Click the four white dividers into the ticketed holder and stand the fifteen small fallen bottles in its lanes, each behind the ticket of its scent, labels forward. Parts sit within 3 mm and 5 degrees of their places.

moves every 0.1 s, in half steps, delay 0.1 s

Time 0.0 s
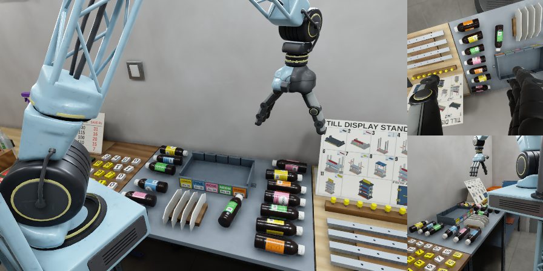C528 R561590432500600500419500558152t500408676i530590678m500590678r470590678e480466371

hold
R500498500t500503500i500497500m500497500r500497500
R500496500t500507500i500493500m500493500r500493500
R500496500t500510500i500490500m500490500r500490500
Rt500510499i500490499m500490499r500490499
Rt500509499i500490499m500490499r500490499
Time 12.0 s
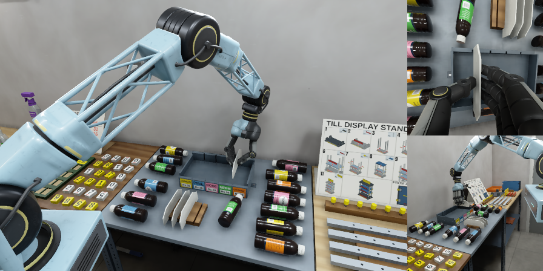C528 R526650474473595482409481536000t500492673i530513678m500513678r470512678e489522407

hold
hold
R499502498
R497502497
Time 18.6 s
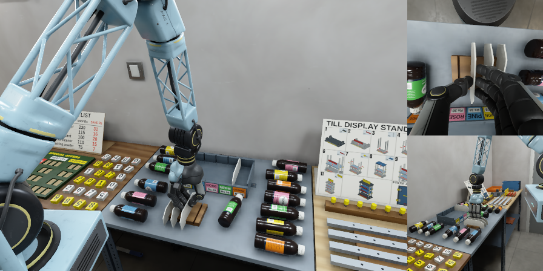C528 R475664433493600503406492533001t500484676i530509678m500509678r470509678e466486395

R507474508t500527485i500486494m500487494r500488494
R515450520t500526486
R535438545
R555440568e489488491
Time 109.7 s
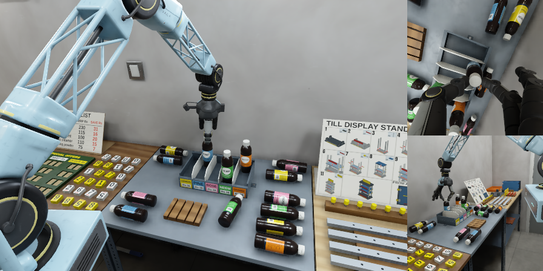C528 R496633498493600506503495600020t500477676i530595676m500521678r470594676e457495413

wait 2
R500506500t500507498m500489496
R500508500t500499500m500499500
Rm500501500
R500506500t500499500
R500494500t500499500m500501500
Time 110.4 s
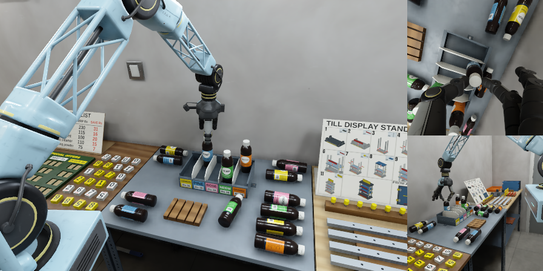C528 R496634498493600506503495600022t500476676i530595676m500522678r470594676e457496413

R498480501t500500499i500502499r500502499
R487464505t500496500m500504500
R470456510499500498500t500493500i500513493m500506500r500513494
R438470523501504491500i500520489m500505500r500516491
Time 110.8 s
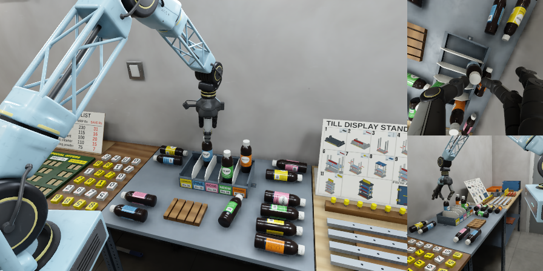C528 R496630498493600506504495600025t500475675i530596675m500523678r470595675e456494412

R410496533501510485500t500497500r500520488
R393520539502512480500i500514491r500517488e428488525
R392534541503514478500i500511492r500513490e443500524
R397542537502514476500i500508493r500508494e448512533
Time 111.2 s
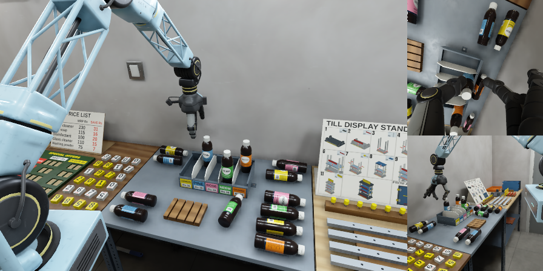C528 R478628505503600507509493599035t500469676i530616664m500528678r470616664e443489415

R397548537502514476500e447522541
R397552539500514477500i500504496r500502498e444532547
R403554538500514477500e444542553
R409556536501512478500i500505496r500501499e430546556
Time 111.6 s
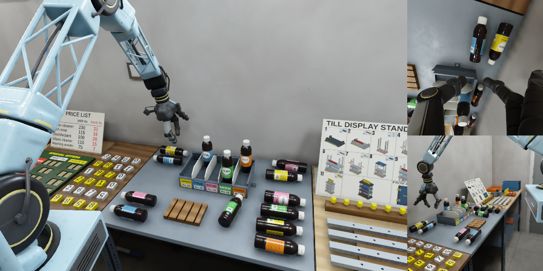C528 R457638513520598507518490598035t500469676i530620661m500528678r470624657e432494423

R412556534502512480500i500505496r500505496e412552558
R414558534500510483500r500505496e409558555
R414564534500506487500i500501499r500502498e420564551
R425564528i500501499
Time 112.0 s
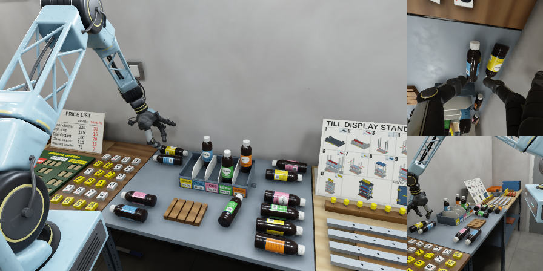C528 R438650521534594504525486596035t500469676i530624657m500528678r470625657e415505435

R446556521
R470538510r500502498
R489518504r500503497
hold
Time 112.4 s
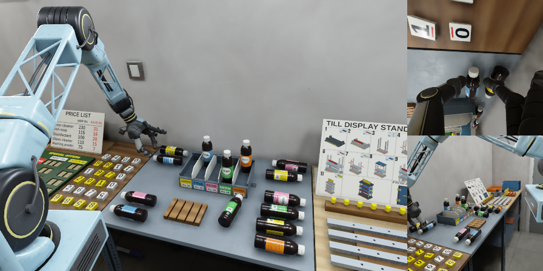C528 R426662525537593504526486596035t500469676i530623658m500528678r470622659e406516442

hold
hold
R508516499
R515534499t500501500i500501499m500497500r500503498
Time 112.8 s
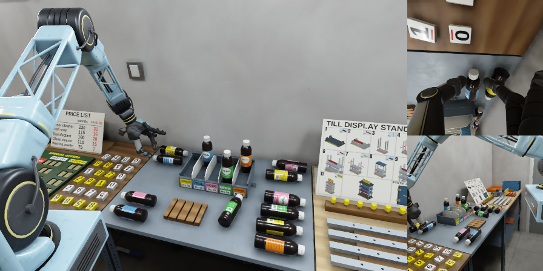C528 R425663525537593504526486596035t500469676i530623658m500528678r470622659e406516442

R518544498m500496499
R516540497t500505499i500499501m500492498r500499500
R509524497t500502500i500502498m500497500r500501499
R504510499t500504500m500496500
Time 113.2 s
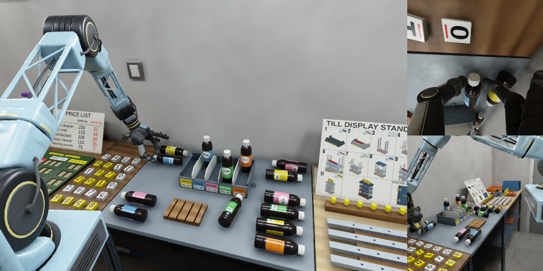C528 R429671525537593504526486596030t500471676i530623659m500524678r470623658e407521444

R502504499t500504501
hold
Rt500499500m500499500
Rt500502499i500501499m500495499r500498502
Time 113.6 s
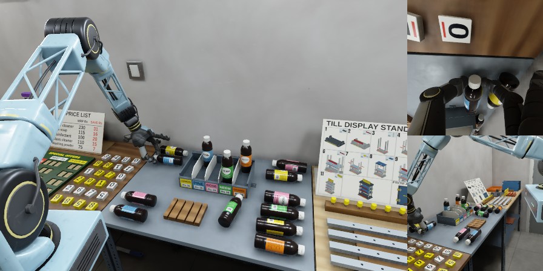C528 R429672525537593504526486596024t500474676i530622659m500522678r470625657e407522445

Rt500505498i500498502m500490497r500493506
Rt500507497i500493505m500489496r500493506
R500498500i500491507r500492506
R502490499500502500500t500508498i500492506m500489497r500492506
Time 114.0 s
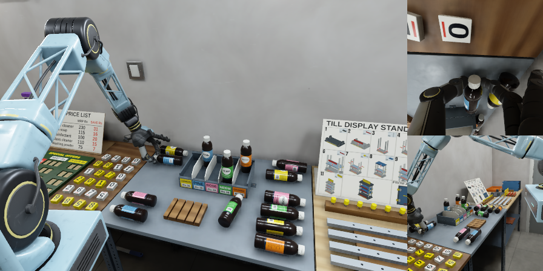C528 R429672525537593504526486596022t500474675i530616664m500520677r470619662e407522445

R506478498i500496503r500492506
R513458495499502503500i500499501r500492505
R521438493500504506500m500489496r500492505
R537420490501504510500r500492505
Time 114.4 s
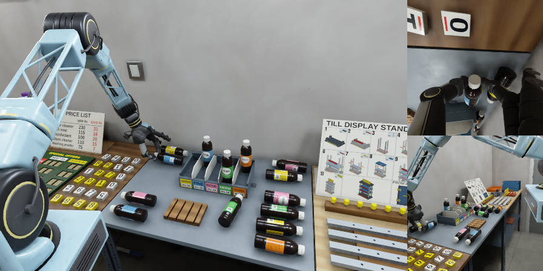C528 R431666524536593503527486595022t500475676i530609670m500520678r470609669e408519443

R550414485499504511500i500499500r500492505
R566418482499506511500r500492504e576444455
R575430479500506513500i500498501r500495502e580454456
R581448477498504511500i500495503r500497501e572466463
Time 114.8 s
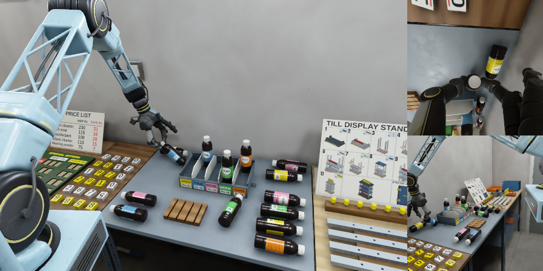C528 R442649521528596503532488594022t500475676i530607670m500520678r470599675e420506435

R579462477496502508500i500494504r500496501e562478470
R569474480499502509500
R561480481501500515500
R550480485505500520500i500501499
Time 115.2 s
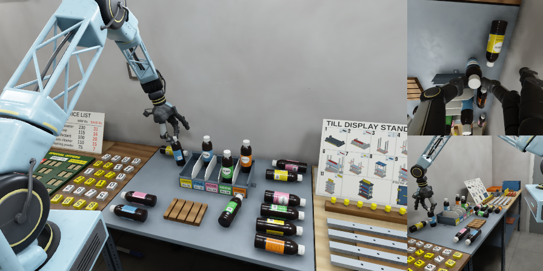C528 R458642516521598502534491594022t500475676i530602674m500520678r470594676e434500427

R535480490507500525500
R519484494508500523500
R509488497506502517500i500498501
R502494499503502509500
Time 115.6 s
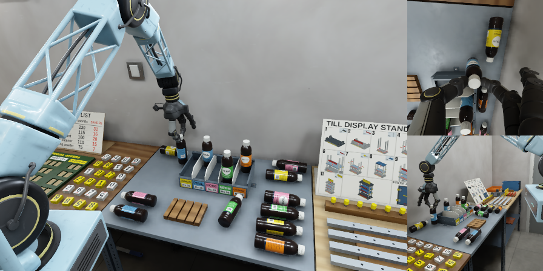C528 R464638514506600506535492593022t500475676i530603673m500520678r470594676e449498420

R500498500501500504500
hold
hold
R499488498500494500500t500512496m500484494r500502500
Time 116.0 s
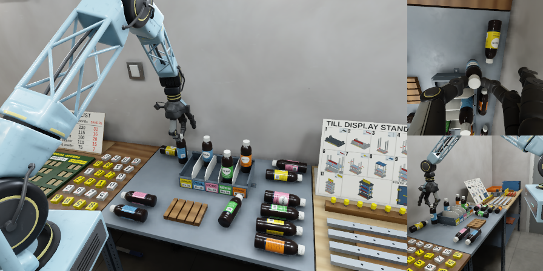C528 R465638514503600507536492593022t500475676i530601674m500520678r470594676e453498418

R501476496500486500500t500514495m500480492
R501460489501472502500t500515495i500499500m500478491r500501500
R502450480499456503500r500499500
R505444471499438504500i500498500
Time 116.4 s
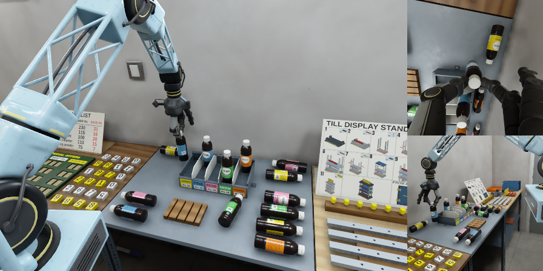C528 R465632513501600508521492598021t500475676i530600675m500520678r470596676e454496415

R506446462499426504500i500497501r500499500e555482443
R510458454498420505500i500496502
R513468451498418505500
R515474446498416505500
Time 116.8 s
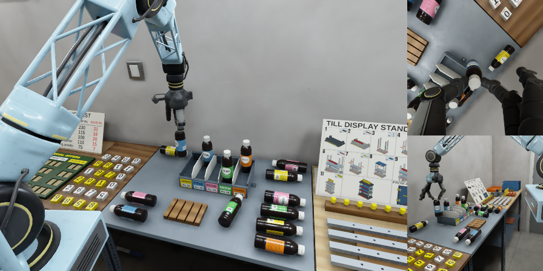C528 R466622504495600506466493594020t500476676i530596676m500520678r470595676e464492404

R521474438495416504500
R532474434495426504500
R545474434497440503500
R558478442496458501500e539500448
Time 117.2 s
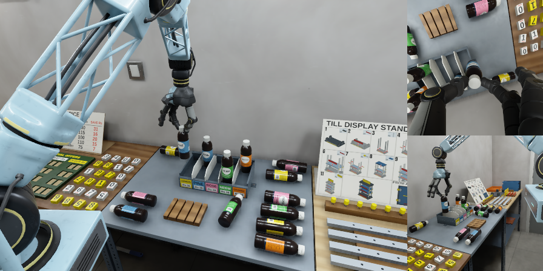C528 R471617491491600500420493560020t500476676i530595676m500520678r470595676e474490393

R569486453496474501500
R567500473
R559510488498498501500
R540512499
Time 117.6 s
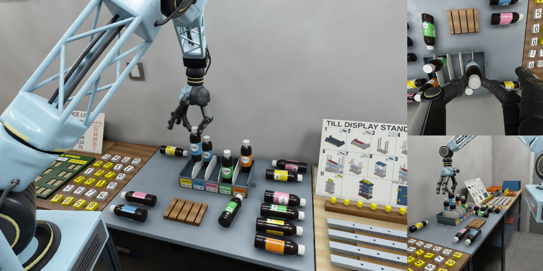C528 R485615483491600497411493546020t500476676i530595676m500520678r470595676e481491383

R525512504
R510506505
hold
hold
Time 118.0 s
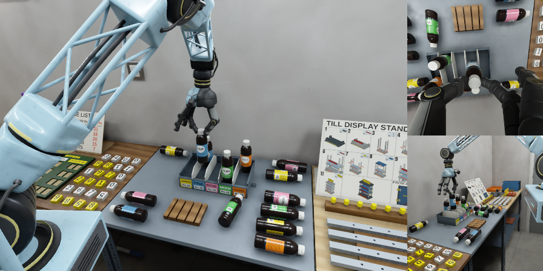C528 R490617483491600496411494546020t500476676i530595676m500520678r470595676e484494384

R499498498
hold
R500502500502500499500
R501510504504500499500
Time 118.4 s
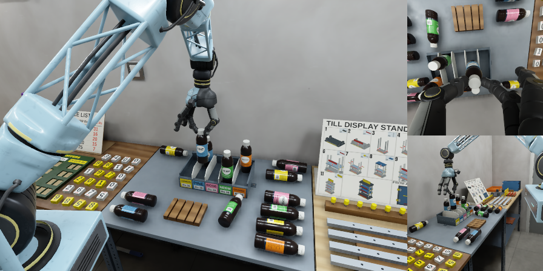C528 R490617483491600497411494546020t500476676i530595676m500520678r470595676e484494384

R503520508504500499500
R504528511506500498500
R504532511
R503532508
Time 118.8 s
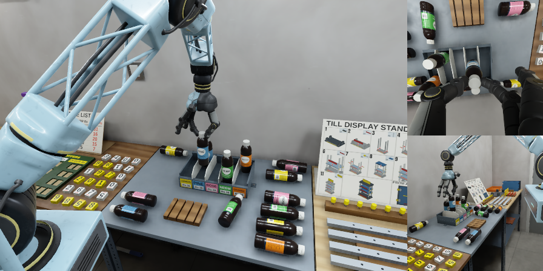C528 R491622485492600500411493546020t500476676i530595676m500520678r470595676e485495385

R501528508
hold
R500500500
hold
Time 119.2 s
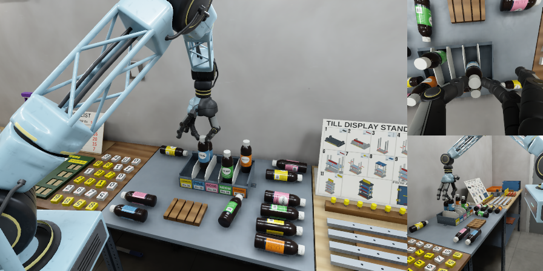C528 R491627487492600500411493546020t500476676i530595676m500520678r470595676e486498388

hold
R500508500
R500518500
R500524500
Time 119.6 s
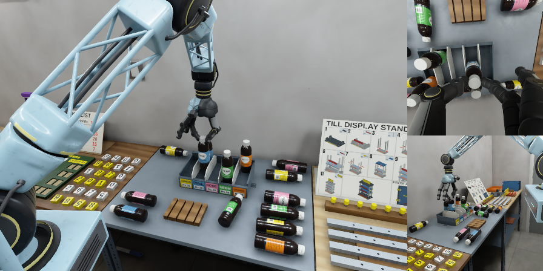C528 R491628486493600500411493546020t500476676i530595676m500520678r470595676e486499388

R500522500
R499516498
R500510500
R500508500
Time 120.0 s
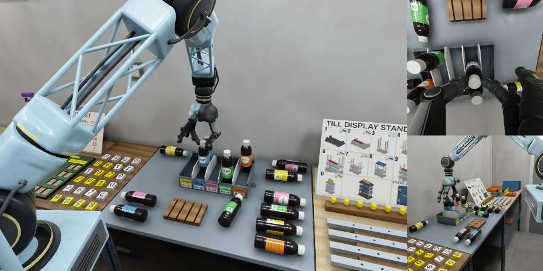C528 R491633486492600500411493546020t500476676i530595676m500520678r470595676e487501389

R500506500
hold
hold
R498504501t500511497m500483494
R500506500t500504499m500494498
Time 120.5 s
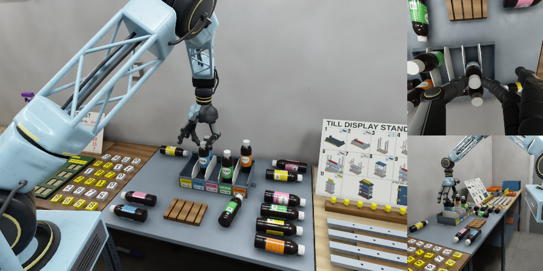C528 R491634486493600500411493546020t500476676i530595676m500520678r470595676e487501390

R500506500t500499500m500501500
R500504500
R500494500t500499500
R500482500t500499500m500500499e502496493
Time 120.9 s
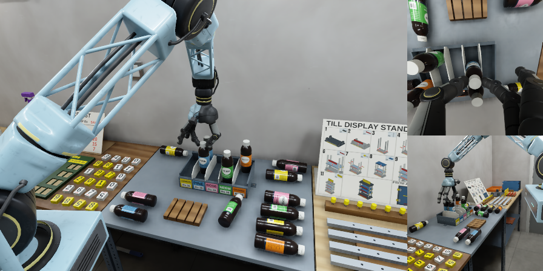C528 R491634486493600500411493546024t500474676i530595676m500522678r470595676e487502390

R500474500t500497500m500502500e499492492
R500474500t500498500i500502499r500502499e497490492
R503472503t500495500i500507497m500506500r500507497
R506470506t500493500i500517491m500509500r500516492
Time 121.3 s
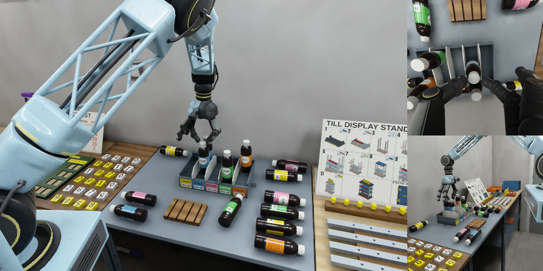C528 R491629487493600500411493546028t500472676i530596676m500523678r470595676e487500388

R513474513t500490500i500520487m500511500r500517490
R517480518t500488500i500518487m500511500r500516490
R520486523497498499500t500488500m500512500r500515489
R523492524t500488500i500509493m500512500r500511491
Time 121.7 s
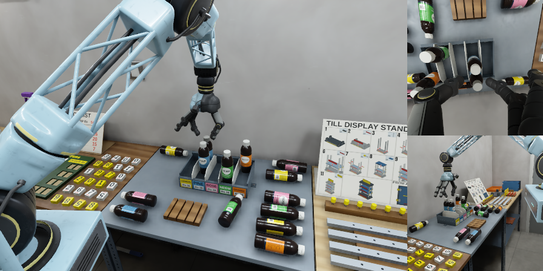C528 R494624490493600500411493546051t500461676i530617663m500535678r470615665e487499388

R525496525499498498500t500487500i500506495m500512500r500507494
R525500523499496498500t500487500m500512500
R523504524t500487500m500512500r500502498
R523508524500498500500t500487500i500501499m500512500
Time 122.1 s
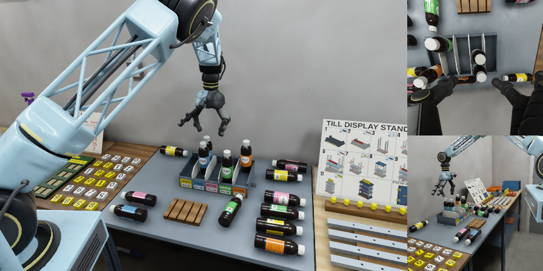C528 R500623495493600499410495544079t500447676i530624658m500550678r470624658e487503392

R525510523501496497500t500488500m500512500
R524512521t500488500m500511500
R522514522499498498500t500487500m500511500
R520516523499498498500t500486500m500511500
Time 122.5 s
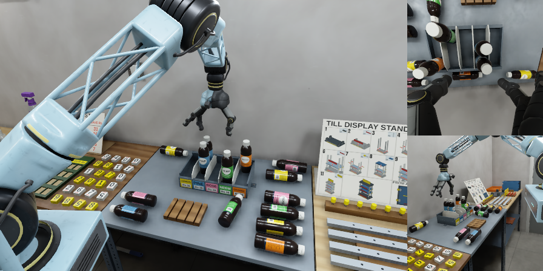C528 R505625500494600499409495542107t500434676i530624657m500564678r470624657e489509396

R520518523499496498500t500488500m500512500
R519520519t500488500m500512500
R518522517t500487499m500512499
R518524517501498497500t500488500m500511500
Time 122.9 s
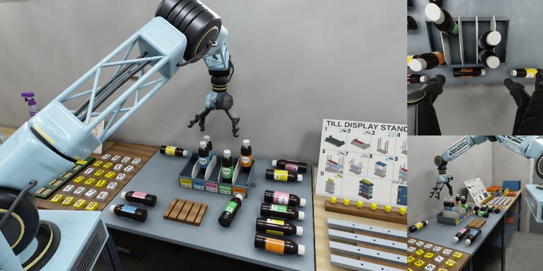C528 R509630504495600498408496540136t500419676i530624657m500578679r470624657e490515401

R516526516501496497500t500490500m500510500
R514526516499496498500
R513528514t500498500
R513530514501498497500e508530512
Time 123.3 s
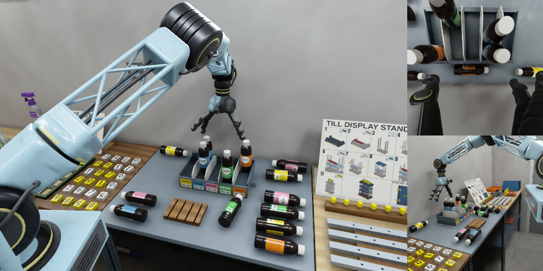C528 R513635508496600497408497538152t500407676i530624657m500590678r470624657e490521405

R512530511501496497500
R511530509
R508532510
R507532508499498498500
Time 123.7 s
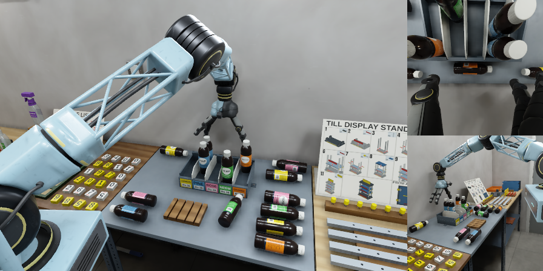C528 R515642510497600497407498536152t500408676i530624657m500590678r470624657e492528408

R506532506
R504534505
R504534505
R503534501
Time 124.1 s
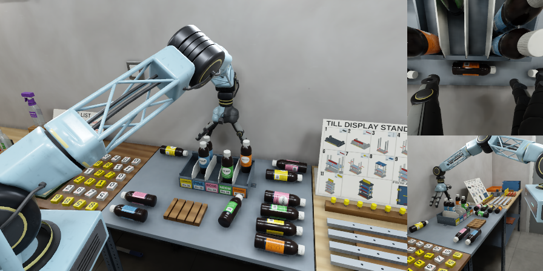C528 R517649512497600497406499535152t500408676i530624657m500590678r470624657e492533411

R500534500
R500530500
R501516502
hold
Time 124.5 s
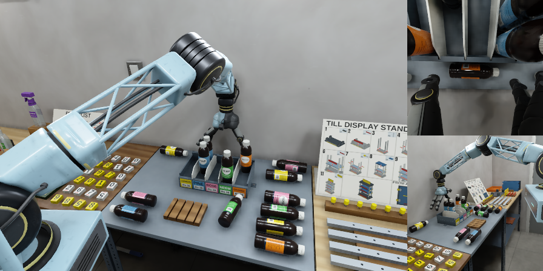C528 R517656512497600497406499535152t500408676i530624657m500590678r470624657e492538412

R500500500
R499500498
R499504498
R499528498
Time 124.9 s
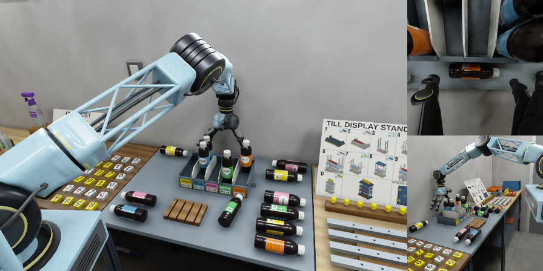C528 R517656512497600497406499535152t500408676i530624657m500590678r470624657e492538413

R499556498
R500570500
R500564500t500501500m500499500e508544506
R497540499t500505500m500495500e507528502
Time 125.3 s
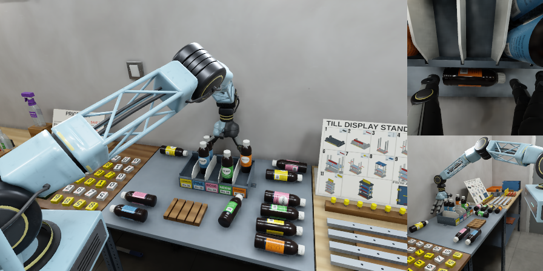C528 R517668512497600497406499535152t500408676i530624657m500590678r470624657e492544414

R500518500t500508500m500492500
Rt500499500m500498500
Rt500501502i500498502m500495503r500498502
Rt500507504i500494505m500486506r500496504
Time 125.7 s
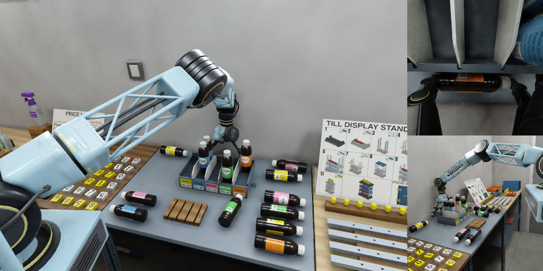C528 R517672512498600497406499535152t500410676i530624657m500586678r470624657e493548415

Rt500515505i500493506m500477506r500493506
Ri500492506r500492506
Ri500492506m500477505r500492506
Rt500512504i500492506r500492506
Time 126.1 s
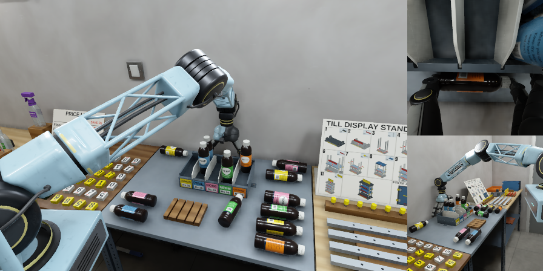C528 R517671512497600497406499535147t500413678i530617663m500584680r470617663e493548415

Ri500492505r500492505
R498496501i500492505r500492505
R498468501t500513504i500492505r500492505
R500434500i500492505r500492505
